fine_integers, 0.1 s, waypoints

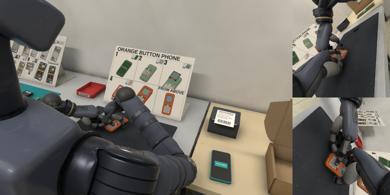R 545 66 18, 37 -9 -92, 24 97 0, 39, tips 15 10 125, 15 84 126, 6 44 74, -10 41 66, -21 39 60. L 489 129 -1, 28 -20 -94, -59 73 -33, 0, tips 33 -78 95, 29 -115 119, 5 -40 64, -10 -38 59, -22 -37 55. Base. Camera -165 -354 575, 82 33 -47, 39 -92 4
54550,6648,1774,3269,27343,-652,3903,1533,976,12470,1519,8397,12561,596,4360,7425,-988,4055,6625,-2077,3934,5972,48871,12924,-73,-9954,27370,-4188,0,3314,-7790,9459,2912,-11506,11881,538,-4031,6384,-965,-3800,5885,-2180,-3730,5469,0,0,0

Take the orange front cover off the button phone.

54623,6619,1726,3172,27458,-566,3944,1536,976,12474,1522,8416,12562,597,4357,7360,-998,4035,6584,-2067,3895,5924,48906,12947,-912,-10113,27556,-3696,0,3313,-7784,9456,2827,-10162,12465,563,-4003,6472,-952,-3741,5928,-2214,-3719,5434,15,0,5
